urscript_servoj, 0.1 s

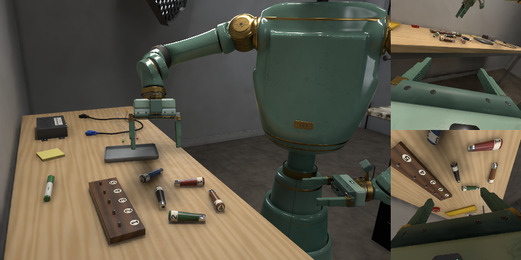R joints 38 69 -41 108 94 -74 14, 477 -351 1012, 39 26 -88, -59 80 -2, 110. L joints -13 26 -27 96 136 -48 74, 298 58 874, 38 -92 -7, -92 -38 -3, 110. Torso joints 417. Camera 1162 51 1314, -88 -37 -31, -39 92 2
servoj([0.6583, 1.2076, -0.7164, 1.8807, 1.6459, -1.2866, 0.2426]) # right
rq_move(0) # right
servoj([-0.2254, 0.4587, -0.4687, 1.6809, 2.3776, -0.8346, 1.2855]) # left
rq_move(0) # left
set_torso([0.417])

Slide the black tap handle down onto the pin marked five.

servoj([0.6667, 1.2274, -0.7161, 1.9017, 1.6499, -1.2779, 0.2499]) # right
servoj([-0.2257, 0.4658, -0.4684, 1.6991, 2.3753, -0.8267, 1.2921]) # left
set_torso([0.393])
